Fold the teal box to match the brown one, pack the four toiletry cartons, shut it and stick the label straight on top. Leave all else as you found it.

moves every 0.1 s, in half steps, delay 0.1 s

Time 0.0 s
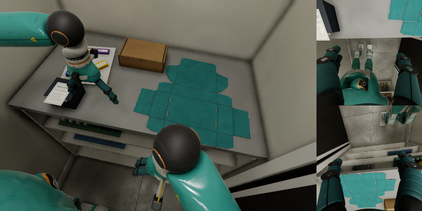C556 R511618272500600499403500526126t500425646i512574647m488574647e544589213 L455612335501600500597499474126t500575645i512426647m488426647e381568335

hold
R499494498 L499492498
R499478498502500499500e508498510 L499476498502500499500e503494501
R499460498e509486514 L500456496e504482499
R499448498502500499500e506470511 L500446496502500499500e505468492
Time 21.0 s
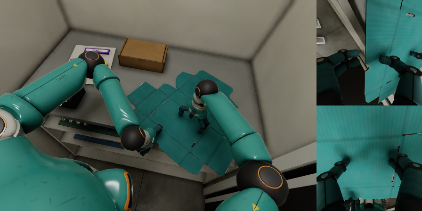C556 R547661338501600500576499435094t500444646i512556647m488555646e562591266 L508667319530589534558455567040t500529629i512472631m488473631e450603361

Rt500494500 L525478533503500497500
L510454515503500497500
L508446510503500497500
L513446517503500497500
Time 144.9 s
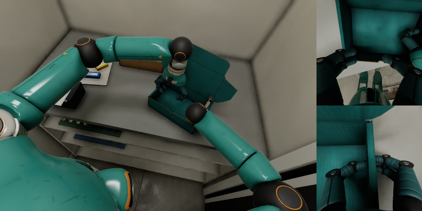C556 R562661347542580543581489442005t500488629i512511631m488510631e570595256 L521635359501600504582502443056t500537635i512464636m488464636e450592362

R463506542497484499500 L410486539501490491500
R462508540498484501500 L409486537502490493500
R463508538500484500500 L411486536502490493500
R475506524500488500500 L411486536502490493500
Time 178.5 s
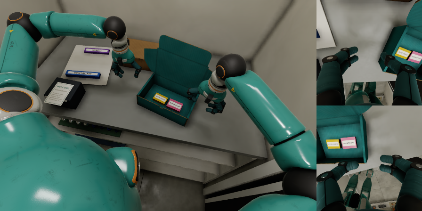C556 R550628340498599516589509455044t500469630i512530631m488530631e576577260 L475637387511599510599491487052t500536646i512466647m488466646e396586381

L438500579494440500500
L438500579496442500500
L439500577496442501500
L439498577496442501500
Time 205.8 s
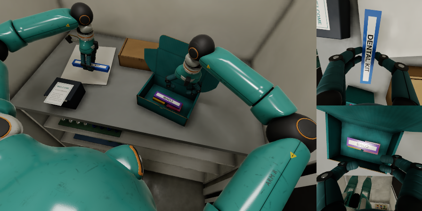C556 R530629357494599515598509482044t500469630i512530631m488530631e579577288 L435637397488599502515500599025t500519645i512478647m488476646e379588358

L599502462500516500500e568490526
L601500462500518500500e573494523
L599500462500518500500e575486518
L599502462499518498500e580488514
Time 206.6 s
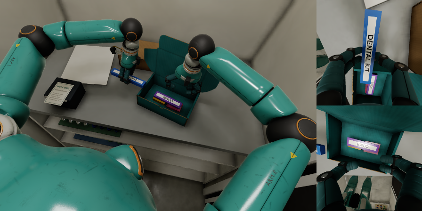C556 R530628357494599515598509482044t500469630i512530631m488530631e579577288 L480637380488599505541500591025t500519645i512478647m488476646e413587366

L600500466499506498500
L601502468
L601502468
L597502469502500499500
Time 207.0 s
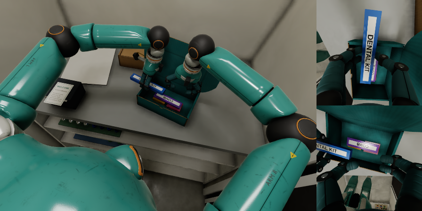C556 R530628357494599515598509482044t500469630i512530631m488530631e579577288 L503637373489599505545501589025t500519645i512478647m488476646e435584364

L567502479
L532498488t500490496i500511497m500505499
Rt500495500
Rt500494500 L510498492
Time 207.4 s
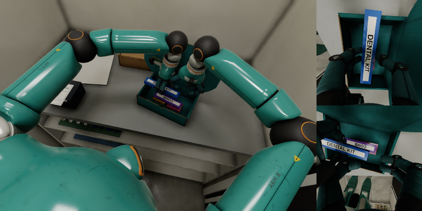C556 R533628357492598516598511482039t500474630i512530631m488530631e581578286 L516638369492600505546500589025t500519645i512478647m488476646e446585360

Rt500493500
Rt500492500
R498494490498506494500t500492500
R528486468498514494500t500492500
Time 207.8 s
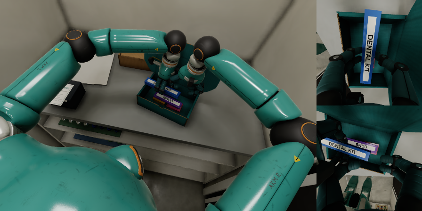C556 R533629357491598516598512482041t500472630i512530631m488530631e581578286 L516638369494600504547499588025t500519645i512478647m488476646e445585361

R555480449498522494500t500493499
R574480442499524496500t500498500
R576482446499522498500t500503500 L506500498
R567484451499522498500 L519500493
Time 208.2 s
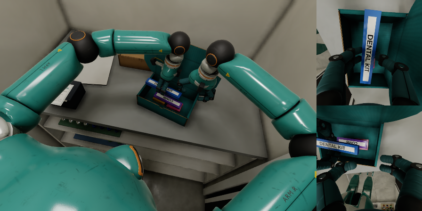C556 R544625348495599516594510469048t500465629i512530631m488530631e588576276 L517638368490599505546500589025t500519645i512478647m488476646e448584359

R552488461500518500500t500503500 L526500490
R528494479498508501500t500502500 L525500488500502500500
R514496491498504501500 L521500492499502498500
L514500497
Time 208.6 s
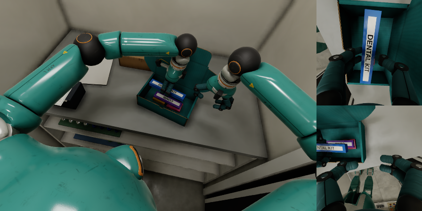C556 R555622339497599517590510457045t500468629i512530631m488530631e594574265 L522638366489599505546500589025t500519645i512478647m488476646e454584356

R500500500 L509498496499500498500
hold
hold
hold
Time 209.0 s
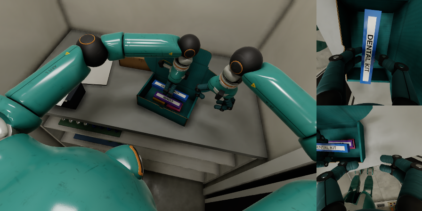C556 R555622339497599517590510457044t500469629i512530631m488530631e594574264 L525637365490599505546500589025t500519645i512478647m488476646e456584355

hold
L501522504
L502544506501500502500
L501558504
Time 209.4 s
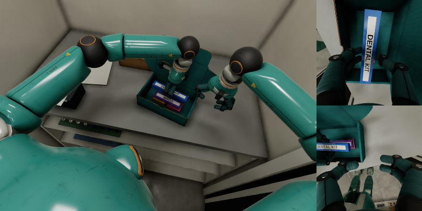C556 R555622339497599517590510457044t500469629i512530631m488530631e594574264 L525641366490599505546500589025t500519645i512478647m488476646e456585355

L501558502
L500544500
L500526500
L500518500
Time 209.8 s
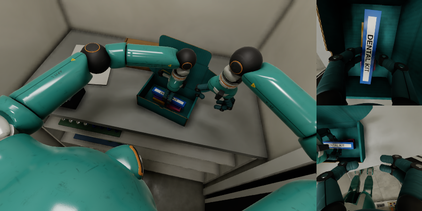C556 R555622339497599516590510457044t500469629i512530631m488530631e594574264 L525651366489599505546500589025t500519645i512478647m488476646e457591355

L500516500
L500510500
hold
hold
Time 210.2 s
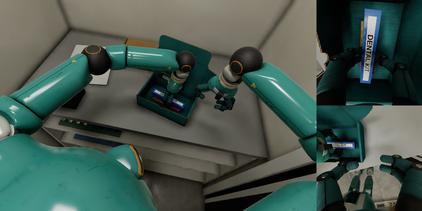C556 R555622339497599517590510457044t500469629i512530631m488530631e594574264 L525654366490599505546500589025t500519645i512478647m488476646e457593355

hold
Lt500495498i500506498m500502499
L500500500t500499500i500500501m500500501
Lt500501500i500498500m500498500
L500498500t500502500i500497500m500497500
L500494500t500504500i500496500m500496500
L500484500t500508500i500494500m500494500
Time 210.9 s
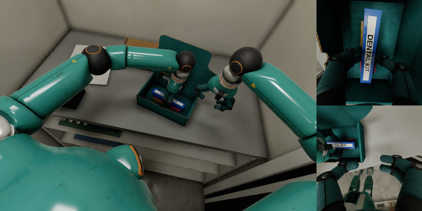C556 R555622339497599516590510457044t500469629i512530631m488530631e594574264 L525654366489599505546500589029t500521645i512476647m488475646e457593355

L500462500i500496499m500497500
L500440500i500498499m500500501
L498432501m500502500
L500438500
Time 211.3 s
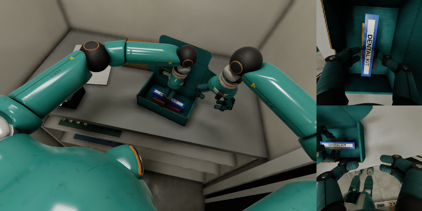C556 R555622339497599517590510457044t500469629i512530631m488530631e594574264 L525646366490599505546500589041t500529645i512472647m488470646e457588355

L500460500m500501500
hold
hold
hold
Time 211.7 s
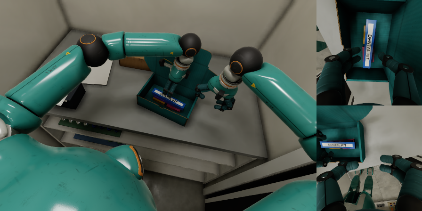C556 R555622339497599516590510457044t500469629i512530631m488530631e594574264 L525637366490599505546500589040t500529645i512472646m488472647e457583355

R509476507504472499500t500505500i500496500m500496500 L480484510503532497500t500496500i500504500m500504500
R521454516507442497500t500506500i500490500m500495500 L463470521505564496500t500495500i500505500m500505500
R522446519509434496500i500495500m500495500 L454464524503574497500t500495500m500505500
R523450521508434499500t500503500i500495500m500495500 L455466523503574497500t500495500i500505500m500505500
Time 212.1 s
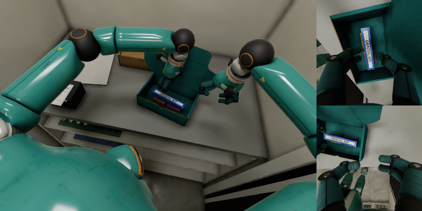C556 R559614342492598519599510490034t500474630i512524631m488526631e594573264 L518631370495599511576496565032t500525645i512476646m488476647e447580360

R523456526510432498500t500502500i500496500m500495500 L455464523503574497500t500499500i500501500m500501500
R522464530512432498500t500502500m500495500 L455464523503574497500t500496499i500503499m500503499
R520476535513434499500t500503500m500497500 L455464523503574497500t500498500i500502500m500502500
R520488542513436501500t500501500i500499500m500499500 L456466525503574497500t500497499m500503499
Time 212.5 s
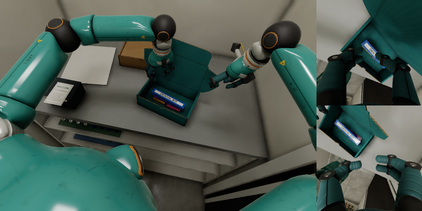C556 R563606348483596521593509534028t500476630i512521631m488521631e593573266 L510624374504599514598493521026t500522645i512478646m488479646e435578363

R519502550518434502500t500501499i500497499m500498499 L454466526505576496500t500494498i500505499m500505499
R519512555519434504500t500502500i500500499m500499500 L454464526505576496500t500500501i500501500m500500501
R516518554519438504500t500502499i500498499m500498499 L458464525503574497500t500498500i500502500m500501500
R515518550518444502500t500502500i500501500m500501500 L456464525503574497500t500503502i500499501m500498501
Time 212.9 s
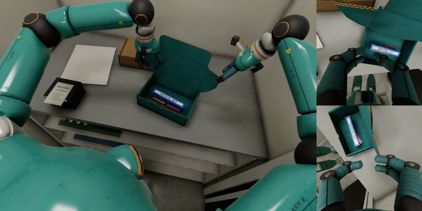C556 R566607359469593521565505576024t500478629i512519630m488519630e589577274 L500616380515598513593490464020t500519645i512481646m488481646e420576365

R508512533511464500500t500501500m500501500 L456464525503574497500
R503504514504484500500 L457464527502574495500
R501502504 L461468528504576494500t500501500
R503500501502500499500 L468472529506576493500
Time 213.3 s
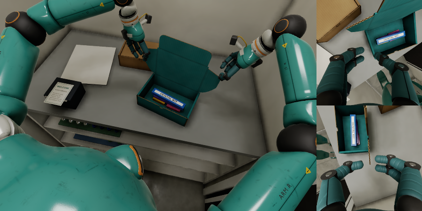C556 R567609365462591519546500589023t500479629i512520630m488520630e584579282 L491608386524597504559489420023t500521646i512480647m488480647e409576365

R502500499 L483478534505574492500
L494486541506574489500
L513494546507574485500
L526500550508572482500
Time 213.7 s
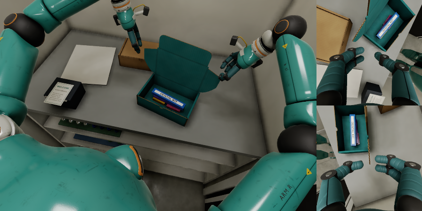C556 R568609365463591520546500589024t500479629i512520630m488520630e585579282 L488604394531595494506491401024t500521646i512480647m488480647e408577365

L532504550507570480500
L535506547508562482500
L523504532506540487500
L509502514504518494500
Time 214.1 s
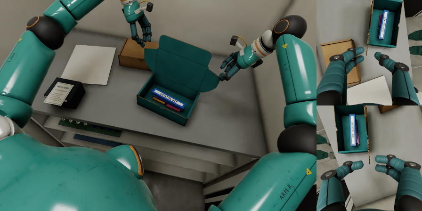C556 R568609365463591520546500589024t500479629i512520630m488520630e585579282 L495605404537591481458498409024t500521646i512480647m488480647e421578365

hold
R498500501
hold
hold
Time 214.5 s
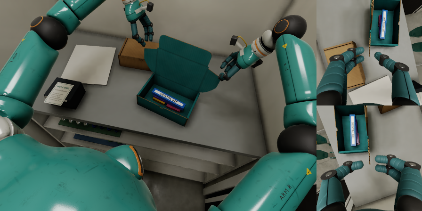C556 R567609365463591520546500589024t500479629i512520630m488520630e584579282 L495605404538590481453500411024t500521646i512480647m488480647e424578365

R492524507 L509524496
R482548513500498500500 L520548490
R478556515 L524556489
R483542511 L518542491
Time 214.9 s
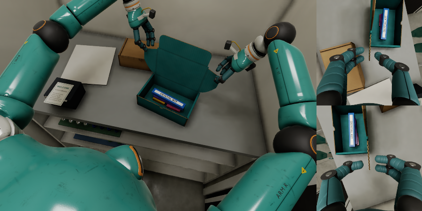C556 R564617367463591519545500589024t500479629i512520630m488520630e584584283 L499613403538590481454500411024t500521646i512480647m488480647e424583366

R489524504 L511524494
hold
hold
hold
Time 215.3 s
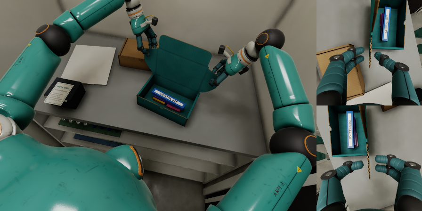C556 R563620368463591520545500589024t500479629i512520630m488520630e584585283 L500616402538590481454501411024t500521646i512480647m488480647e424585366

Rt500504500i500496500m500496500 Lt500495500i500504500m500504500
Rt500505500 Li500505500m500505500
Ri500495500m500495500 Lt500495500i500505500m500505500
Rt500503500i500495500m500495500 Lt500495500i500505500m500505500
Rt500503500i500496500m500495500 Lt500495500i500505500m500505500
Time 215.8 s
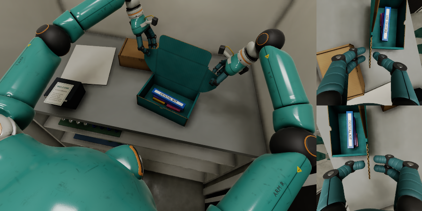C556 R563620368463591519545500589016t500483629i512516630m488517630e584585283 L500616402538590481454500411015t500517646i512484647m488484647e424585366

Rt500503500i500495500m500495500 Lt500495500i500505500m500505500
Rt500503500i500495500m500495500 Lt500495500i500505500m500505500
Rt500504500m500495500 Lt500495500i500505500m500505500
Rt500504500i500495500m500495500 Lt500494500i500506500m500505500
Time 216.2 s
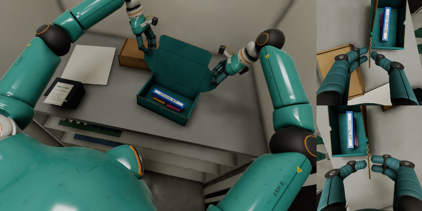C556 R563620368463591519545500589007t500486630i512511630m488511630e584585283 L500616402538590481454500411004t500511646i512490647m488490647e424585366

Rt500504500i500495500m500495500 Lt500498499i500501499m500501499
Rt500504500i500495500m500496500 Lt500488494i500509496m500508496
Rt500502498i500498499m500498499 Lt500478487i500517491m500517491
Rt500509493i500494495m500493495 Lt500472481i500523487m500522487
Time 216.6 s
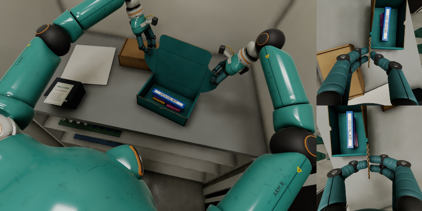C556 R563620368463591520545500589000t500490630i512507631m488507631e584585283 L500616402538590481454500411000t500509646i512492647m488492647e424585366

Rt500515488i500489491m500489491 Lt500473482m500522488
R500502500500504500500t500516487i500488491m500487491 L499500498500496500500
R498500494497520499500t500516488i500487492m500487492e511492485 L497500493499480503500
R496500489495538498500t500516489 L494500485498462507500
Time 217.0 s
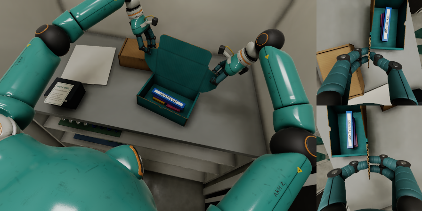C556 R563621368463591520549500587000t500491628i512506629m488506630e584585283 L500616402538591482457500410000t500507645i512493646m488493646e423585366

R491500488495546498500 L493500481500454506500
R489502489496548500500 L495500481500452504500
R488500490498548501500 L497500482499452503500
R488500490498548501500 L500500483498452501500t500474483i500521489m500524487
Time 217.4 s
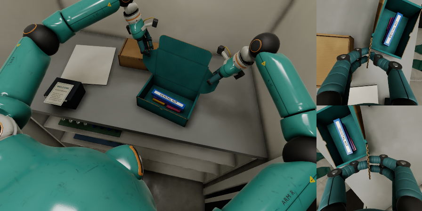C556 R561621365473592528575502566000t500491629i512506630m488506630e588583277 L499616398539592495490499401000t500506644i512494646m488492646e415585366

R486500492501548502500 L504500481497452499500
R485500493501546504500 L504500481497452499500
R483500496500548504500 L506500481497452497500
R482500498498548507500 L508500482495452498500
